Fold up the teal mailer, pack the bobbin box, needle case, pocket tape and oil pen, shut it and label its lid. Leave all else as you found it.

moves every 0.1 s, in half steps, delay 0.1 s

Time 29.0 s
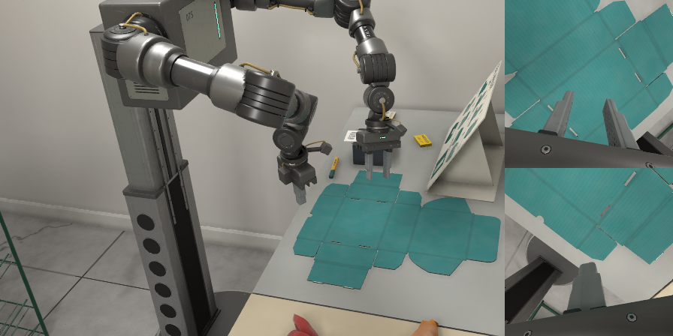C530 R503723589505599511551507414000e491622530 L556725608492595471404485476040e553625679

R492574621504444489500e531568599 L474568462478546485500
R493574613504440489500e520568593 L478566468476548484500
R495570586503438486500e509558572 L484558479478544485500
R496560554503444486500e501542548 L492544488482536487500
R499536525502464490500 L498524495489522489500
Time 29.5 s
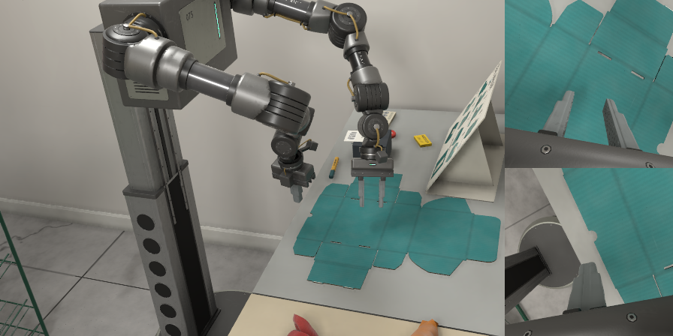C530 R502741617507598517585503447000e498638553 L550741599489590458401495516040e549637675

R499516508502484494500 L499510497
hold
hold
hold
R502522501e485530494 L499530502
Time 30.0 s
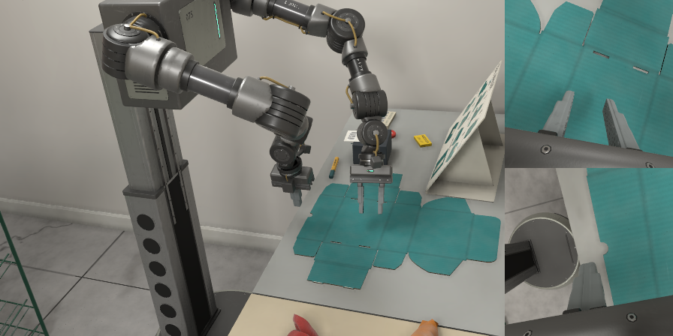C530 R502745620508598519592500462000e497641555 L550745598488588455403500525040e548640675

R504546500499500502500e475550497 L499556502499500502500
R503552497 L497560503e471556491
R505538498 L498538499
R504524500 L500524500
R504516500 L500518500
